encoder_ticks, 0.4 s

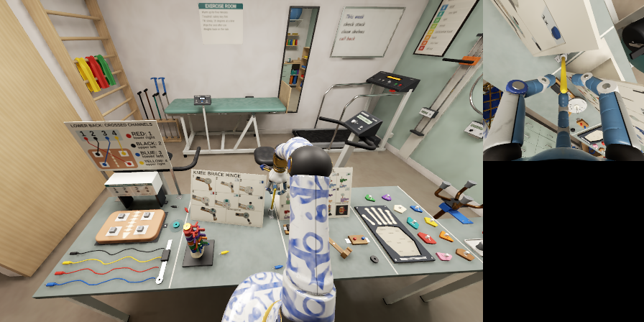R joints 15 39 2 86 -1 55 62, 574 -123 209, 1 0 -100, 26 -97 0, 30, tips 0 -23 146, 20 11 147, -20 12 147. Torso joints 574. Base. Camera 26 138 852, 78 -12 -61, -15 -99 0
2215,2490,2069,3023,2033,2674,2759,30,0,-23,146,20,11,147,-20,12,147,574,0,0,2048

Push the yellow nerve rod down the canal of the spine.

2215,2490,2069,3019,2033,2677,2759,20,0,-18,147,15,8,147,-15,9,147,574,0,0,2048
